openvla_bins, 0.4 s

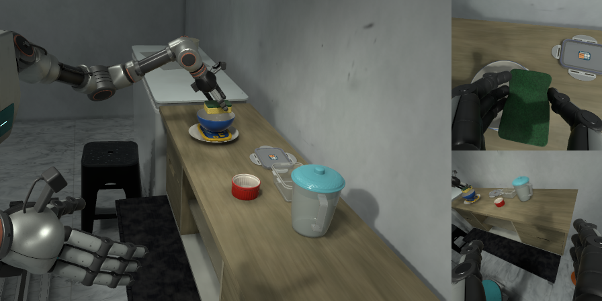R -177 117 626, 57 13 81, 67 49 -55, 126, tips 0 -75 145, 23 74 147, 0 74 147, -23 74 147. L -18 -178 1647, 48 63 61, 35 50 -79, 52, tips 0 37 145, 23 -30 146, 0 -32 146, -23 -34 147. Base. Camera 717, 7 -90 -43

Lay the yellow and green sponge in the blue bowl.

128 128 128 128 128 128 255 128 128 128 128 128 128 128 128 128 128 128 128 123 124 173 128 109 119 75 128 128 128 128 128 128 128 128 128 128 128 128 128 128 128
